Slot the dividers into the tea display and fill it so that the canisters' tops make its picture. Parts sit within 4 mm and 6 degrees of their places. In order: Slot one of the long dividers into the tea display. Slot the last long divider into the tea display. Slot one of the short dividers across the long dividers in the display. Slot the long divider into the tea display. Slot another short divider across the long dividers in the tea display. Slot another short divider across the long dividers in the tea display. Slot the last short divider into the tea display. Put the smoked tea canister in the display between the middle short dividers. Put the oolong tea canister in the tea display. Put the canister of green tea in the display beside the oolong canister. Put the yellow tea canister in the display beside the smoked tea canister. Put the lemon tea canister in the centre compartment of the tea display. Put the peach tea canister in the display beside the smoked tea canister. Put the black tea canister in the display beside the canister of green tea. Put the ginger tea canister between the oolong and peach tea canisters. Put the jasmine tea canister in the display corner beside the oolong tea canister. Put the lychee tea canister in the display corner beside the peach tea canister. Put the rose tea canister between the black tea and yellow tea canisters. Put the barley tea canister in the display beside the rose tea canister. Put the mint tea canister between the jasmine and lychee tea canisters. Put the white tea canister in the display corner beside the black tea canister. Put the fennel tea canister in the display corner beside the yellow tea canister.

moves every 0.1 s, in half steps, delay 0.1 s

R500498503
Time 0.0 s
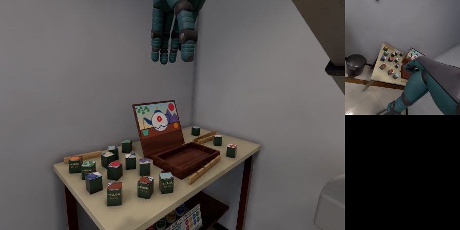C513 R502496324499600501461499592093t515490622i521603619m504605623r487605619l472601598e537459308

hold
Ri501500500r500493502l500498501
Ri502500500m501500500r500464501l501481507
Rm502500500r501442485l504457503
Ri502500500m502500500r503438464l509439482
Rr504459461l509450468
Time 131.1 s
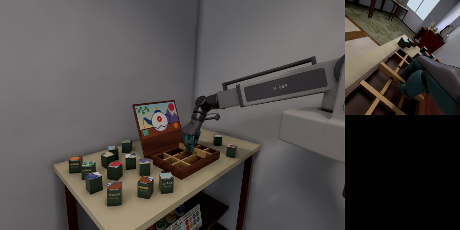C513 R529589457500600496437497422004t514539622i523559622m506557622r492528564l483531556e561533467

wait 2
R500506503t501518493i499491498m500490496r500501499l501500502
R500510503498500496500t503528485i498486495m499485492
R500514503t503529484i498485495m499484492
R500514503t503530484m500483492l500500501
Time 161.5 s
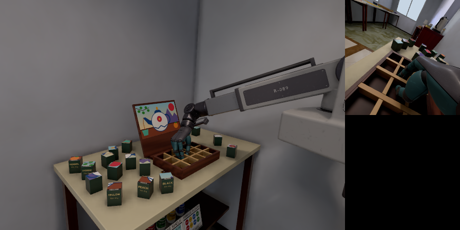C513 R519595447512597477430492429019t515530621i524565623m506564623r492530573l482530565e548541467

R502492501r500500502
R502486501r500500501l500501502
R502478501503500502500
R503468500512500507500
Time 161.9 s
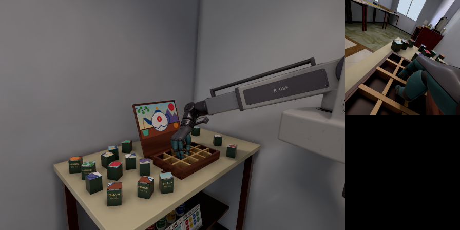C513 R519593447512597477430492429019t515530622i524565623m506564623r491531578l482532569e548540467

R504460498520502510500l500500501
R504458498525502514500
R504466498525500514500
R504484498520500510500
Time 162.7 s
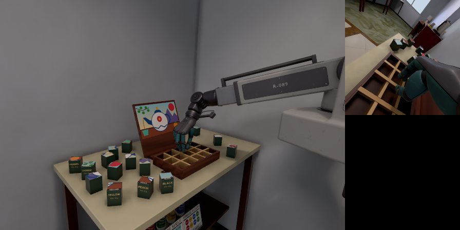C513 R519585447500600500430500428019t515530622i524565623m506564623r491531578l482532570e556528456

hold
R502500501t500501500i500499500
Rt500504500i500496499m500497500
Rt500505500i500494499m500495500
Rt500505500
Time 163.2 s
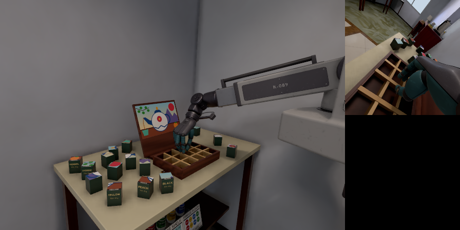C513 R519586447500600500430500428017t515531622i524563623m506564623r491531578l482532570e556528456

Rt500505500i500498500m500495500
Rt500504500i500498500m500495500
Rt500504500i500496499m500495500
Rt500505500m500495500
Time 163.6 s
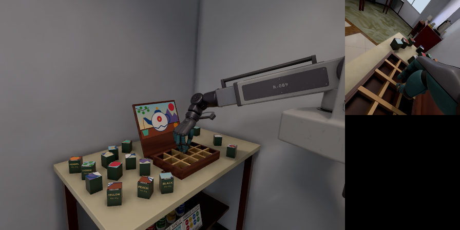C513 R519586447500600500430500428006t515537622i524559622m506558623r491531578l482532570e556528456

Rt500505500i500496499m500495500
Rt500504500i500497499
Ri500497499
Rt500505498i500499500m500497499r500500499l501500500
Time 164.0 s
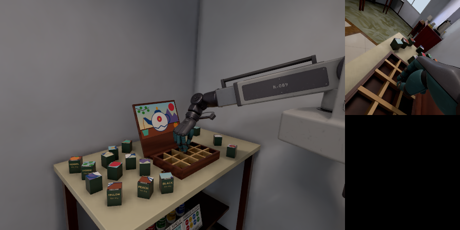C513 R519586447500600500430500428000t515542623i524554621m507552623r491531578l482532570e556528456

Rt501510495i499497499m499495497r500499496l501499497
Rt501513494i499496499m499493497l502499496
Rt500504499i499499500m499497499r500499496
Rt500503499m500498499r500499496l502499496
Rr500499496l501500497
R500500503r500499496
Rr500500496
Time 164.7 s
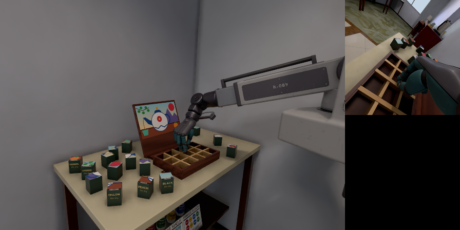C513 R519586447500600500430500428000t515544622i523554621m506551623r492530573l483531564e556528456

hold
R500498503
R500500503
R500504503
R502510501
R502512501
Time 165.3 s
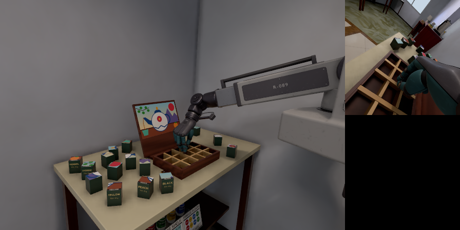C513 R519586447500600500430500428000t515544622i523554621m506551623r492530571l483531563e555529456

R500512503
R500512503
R500512503
R502510501
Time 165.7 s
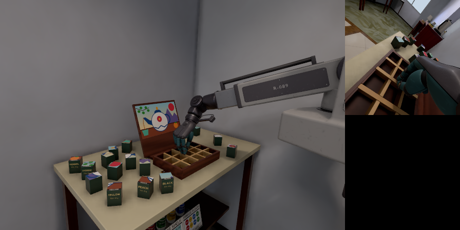C513 R519589447500600500430500428000t515543622i523554621m506551623r492530571l483531563e555531456

R502514501t500507497i500498499m500496498r500500499
R500518503i500497499
R500518503r500500498
hold
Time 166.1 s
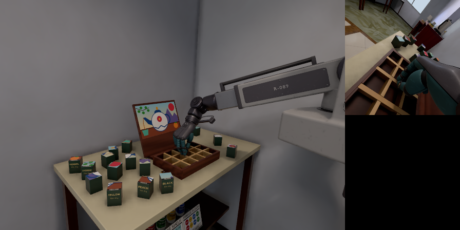C513 R519590447500600500430500428000t516543622i523553621m507551622r492530571l483531563e555532456

R500500503
hold
Rl501500500
Rm499496499
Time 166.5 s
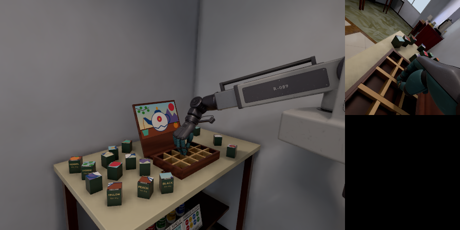C513 R519590447500600500430500428000t515543622i524553621m506551623r492530570l483531562e555532456

hold
Rr500500498
hold
R503494502
R503484502
R502478504t501508497
R500480503t501509497i499497499m500496498r499500497l500500499
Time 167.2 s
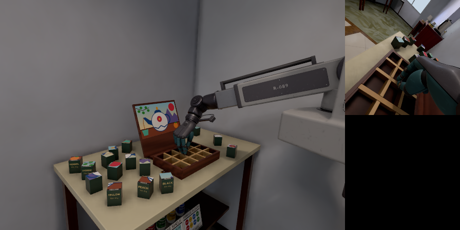C513 R519588447500600500430500428000t515544622i524553621m506551623r492530570l483531562e556531456

R500488503t501510496m499495497r500499496l500500498
Rt501511496i499496499m499494497r500499496l500500498
Rt501511495r500500496l501500498
R502498501r500500496l501500498
Rt500503499i500499500m500498499l501500498
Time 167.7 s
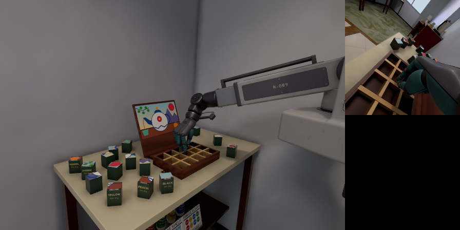C513 R519586447500600500430500428000t516545621i524553621m506550623r492529567l483531559e556529456

Rr499500499l501500501
R500498503t500502499m500499499r499500501
R504488505t499493501i501508502m501509501r499500503
R510478513500504500500t499475502i501523503m501526502r500501507l500501508
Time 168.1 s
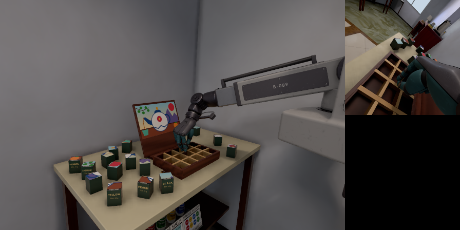C513 R519585447500600500430500428000t516544622i524553621m506551623r492529566l483531559e556528456

R526478532500512500500t499466500i501527502m501534500r500501505l499502511
R544484555500522500500t500470499i500525500
R561488576500528500500i499515499m500515498r500501503
R569490584500532500500t500493499r499501503l500501504
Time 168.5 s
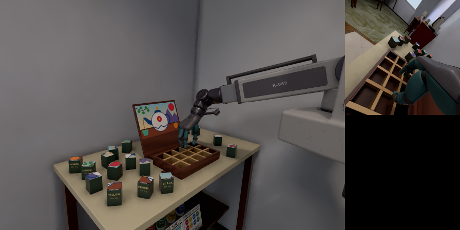C513 R526581455500600500423500436056t515512623i525582623m507584623r492530573l482532568e562525459

R573492590500534500500i499503500r499501503
R573492590501534498500r499501503l501500501
R573494590501534498500l501500501
R573494590501534498500r500500501
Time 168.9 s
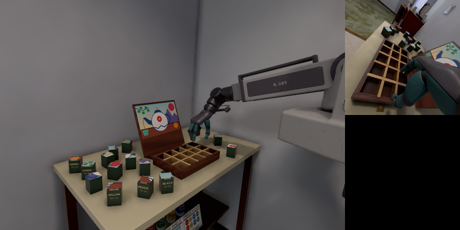C513 R541579473499600500410500457064t515508622i524587623m507588623r491531578l481532570e578523469

R573494590501534498500
R574494591501534498500
R573496590501534498500
R571496588501534498500
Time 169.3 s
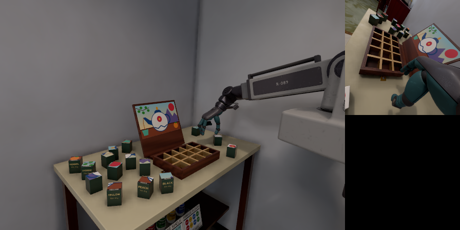C513 R556578491500600500402499480064t515508622i524587623m507588623r491531579l481532571e593522478

R563498580501530498500
R554502568501526498500
R537512548501518498500
R523518530500510500500
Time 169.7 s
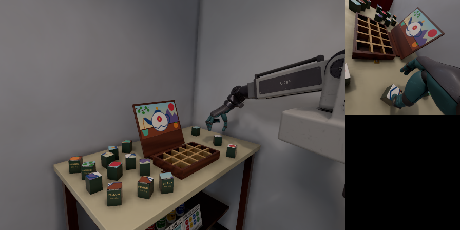C513 R569578506500600500400500500064t515508622i524587623m507588623r491531579l481532571e605522487

R511516516500504500500
R504510505
hold
hold
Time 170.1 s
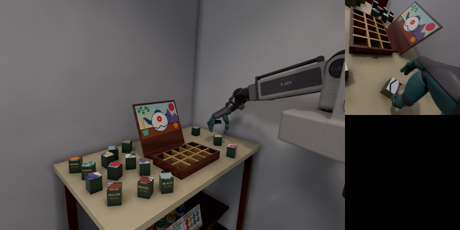C513 R571581509500600500400500503064t515508622i524587623m507588623r491531579l481532571e607524489

hold
R500510503t500502500i500498500m499498500
R501520506500502500500t500505500i500495500m499495500
R501528506
R502528504i500496500m500495500
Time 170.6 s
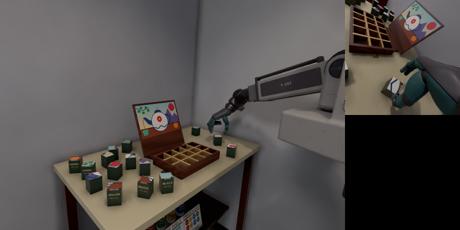C513 R571583509500600500400500503061t515509622i524585623m506586623r491531579l481532571e607526489

R500526503t500502500i500496500m500495500
R502522501i500495500m500495500
R502516501t500502500m500495500
R500510503t500503500i500495500m500495500
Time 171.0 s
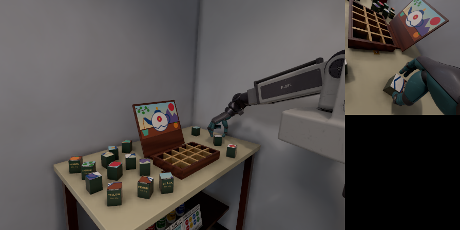C513 R571588509500600500400500504051t515513622i524580623m506580623r491531579l481532571e607531490

Rt500503500i500495500m500495500
Rt500503500i500495500m500495500
Rt500503500i500494500m500495500
Rt500504500i500494500m500495500
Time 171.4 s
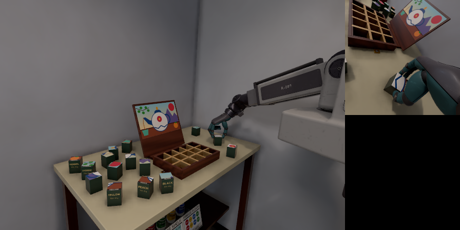C513 R571590509500600500400500504042t515516622i524574623m506574623r491531579l481532571e607532490

Rt500499500i500494500m500495500
Rt500503500i500498500m500499500r500500499
Rt501509498i499497499m500498499r500499497l501500498
Rt501515497i499497499m500497498r500499496l502499496
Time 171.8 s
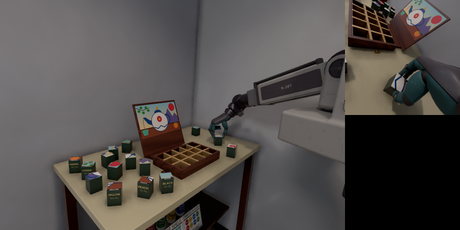C513 R571590509500600500400500504039t515515622i524569623m506570623r491531579l481532571e607532490

Rt501515497i499495499m500495498r500499496
Ri499492499m500493498r500499496l502499496
Rr500499496l502499496
Rr500499496
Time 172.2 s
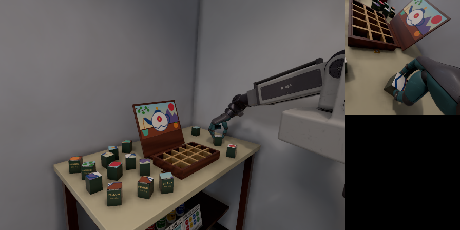C513 R571590509500600500400500504037t515518622i524570623m506571623r491530574l483531566e607532490

Rr500499496l501500496
R500492500t501512498r500499496l501499496
R497484500500502500500t501511498i500493499m500494499r500499496
R490482500501512498500r500499496l500500497
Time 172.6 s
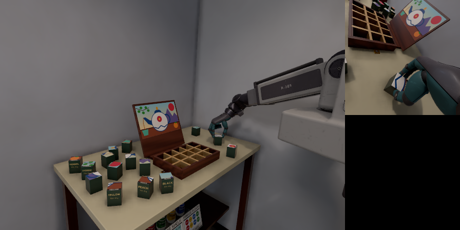C513 R571589509500600500400500504037t515518622i524570623m506570623r492529570l484530561e607531490

R481484498501522496500m500495499r500499496
R472484494501530496500i499494499r500500496
R466482492501536496500t501511498r500500496l500501499
R466484492501538496500
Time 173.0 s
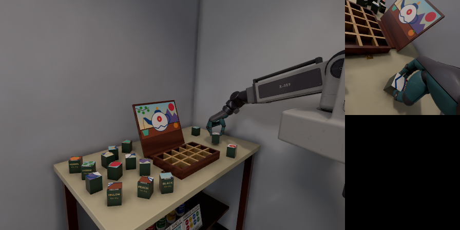C513 R566585508502600501402502521037t515518622i524570623m506570623r492528566l483530558e603528485

R463484492502540494500
R462484494502540494500
R462484494501540496500
R463486492501540496500
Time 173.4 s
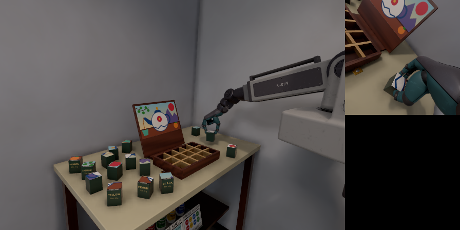C513 R558582507506600500412505548037t515518622i524570623m506570623r492528565l483531557e595524477

R466486489501540496500
R468486486501540496500
R469486484501542496500
R470488480500542497500
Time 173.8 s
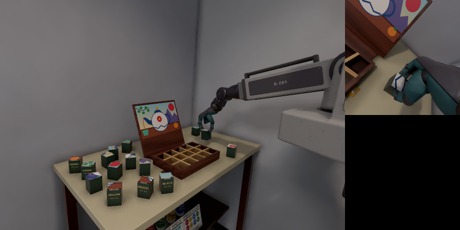C513 R551579504509600499430508571037t515518622i524570623m506570623r492528565l483531557e585521470

R474490475500540497500
R477492470500540497500
R478492469500540497500
R478492466498542499500
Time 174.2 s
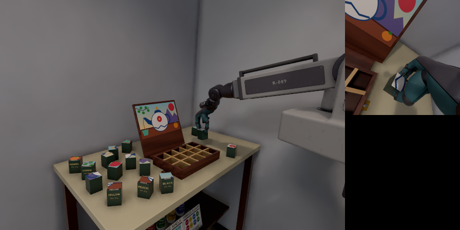C513 R546577498510599496453509588037t515518622i524570623m506570623r492528565l483531557e575519462

R480492463498542499500
R482492457500540497500
R485494454500540497500
R487496450498540499500
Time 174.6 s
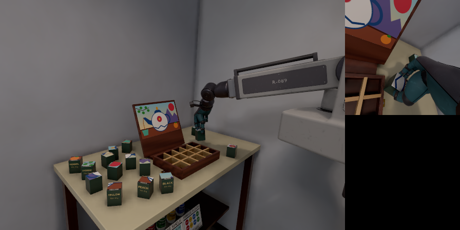C513 R541575489510599493481509598037t515518622i524570623m506570623r492528565l483531557e566518453

R488498449498540499500
R489498444498540499500
R492498441498540499500
R493498440500540497500
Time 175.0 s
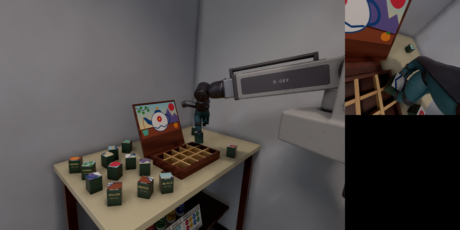C513 R538575477507599490510510599037t515518622i524570623m506570623r492528565l483531557e558517444

R492498437500540497500
R492498437500540500500
R492500437500540500500
R492500437498540499500
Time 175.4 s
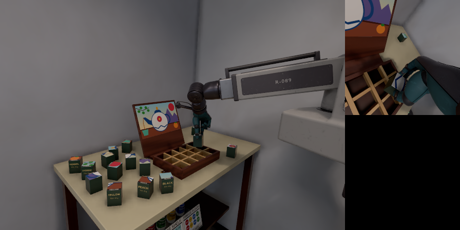C513 R537575464504599489538508592037t515518622i524570623m506570623r492528565l483531557e551517434

R492500437497540498500
R493500442498536499500
R494500451498532499500
R496504462497524500500
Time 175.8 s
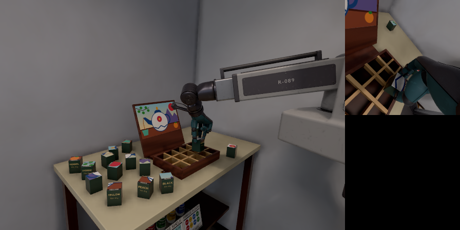C513 R535575451502599489561508579037t515518622i524570623m506570623r492528565l483531557e544518426

R496506475497516500500
R500508487497508500500
R500510497498504499500
R500508503
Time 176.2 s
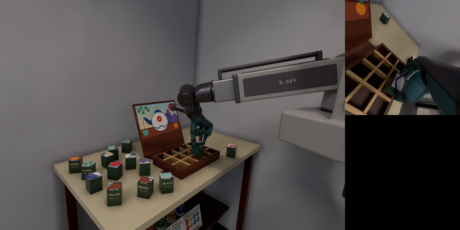C513 R534576445500599488569508572037t515518622i524570623m506570623r492528565l483531557e541519423

R500504503
hold
hold
R500500503
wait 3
R502502501
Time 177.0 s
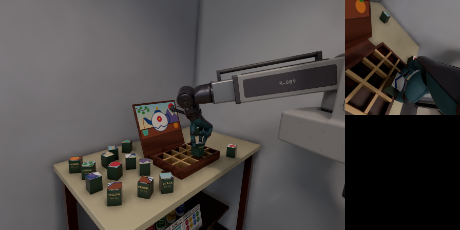C513 R534577446501599488570508571037t515518622i524570623m506570623r492528565l483531557e541520423

R500504497
R499506494502500501500
R500508497
R502508501
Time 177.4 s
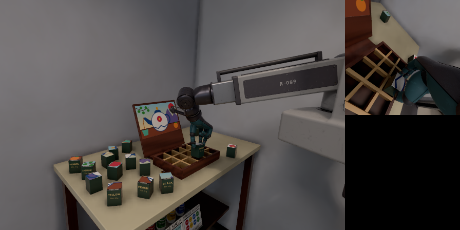C513 R534579444501599489570508571037t515518622i524570623m506570623r492528565l483531557e541520422

R501504506
R500504507
R501506506
R502510501
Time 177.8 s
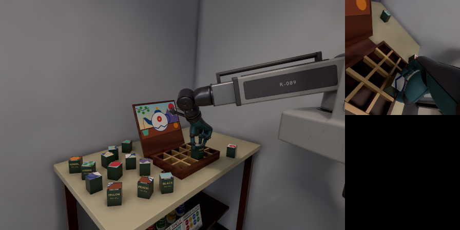C513 R534580445500599489570508571037t515518622i524570623m506570623r492528565l483531557e541522422

R501510498504500501500t502510499m499494498r500501498l501500500
R501508496507500500500
R502508494510500500500
R502510494512500501500
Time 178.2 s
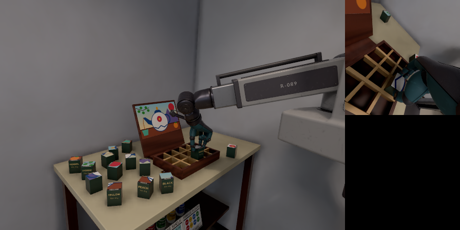C513 R534582444500600492570505572037t516517622i524570623m506570623r492529564l483531556e541524421

R501510496512500501500
R500510497510500500500t500511498i500495499m500496498
R500510497507500500500
R500510500
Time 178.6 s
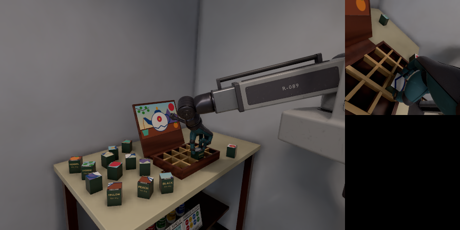C513 R534585443500600500570500572037t516517623i524570623m506570623r492529564l483531556e541527416

R502510501
R502510504
R502508504
hold
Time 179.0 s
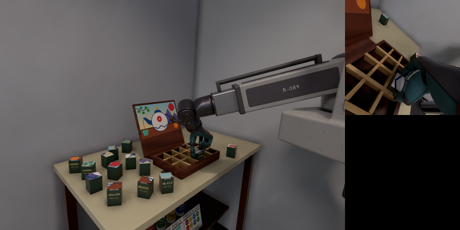C513 R534587443500600501570499572037t515518622i524570623m506570622r492529564l483531556e541529415

hold
Rt500509498m500495499
Rt500504500i500498500m500498500r500500499
Rt500499500i500501500m500501500r500500501
Rr499500500
Rt500499500i500501500r500500499
Ri500501500m500501500r500500499
Rt500498500i500502500m500502500
Rt500494500i500506500m500507500r500500502l500500502
Rt500493500i500511500m500510500r499501505l500499505
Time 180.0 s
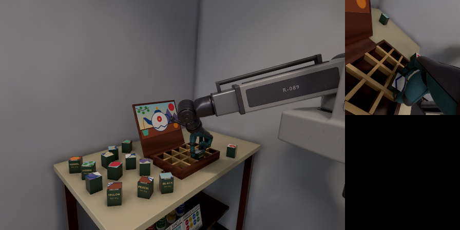C513 R534587443500600501570500572042t515516622i524572623m506572622r492529565l483531556e541530416

Rt500491500i500513500m500513500r499501505l499501507
Rt500495500i499510500l499501510
Rt500498500r500500506
Rr500500505l500501505
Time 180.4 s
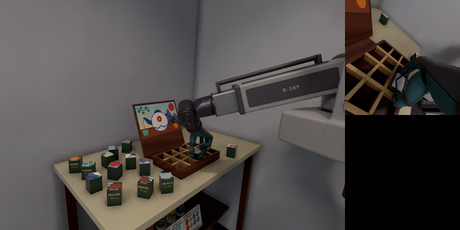C513 R534587443500600501570500572063t515507622i524585623m506585623r492530570l482531563e541530416

Rr500500505
R502498501r500501503l501501502
R502494501l501501502
R500492503
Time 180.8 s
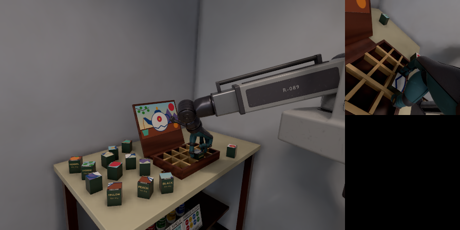C513 R534587443500600501570500572065t515507622i523587623m506587622r492530576l482532568e541529415

R500484503r500501501l500500502
R500474503
R503466520
R504466545
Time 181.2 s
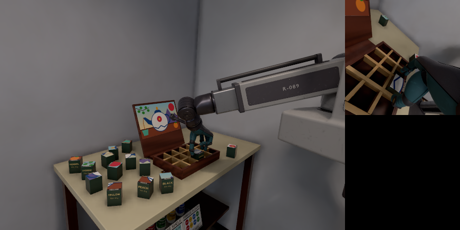C513 R534584443500600501570500572065t515507622i523587623m506587622r492531578l482532570e541527415

R505470576
R509476599
R512482611
R512486614500498500500
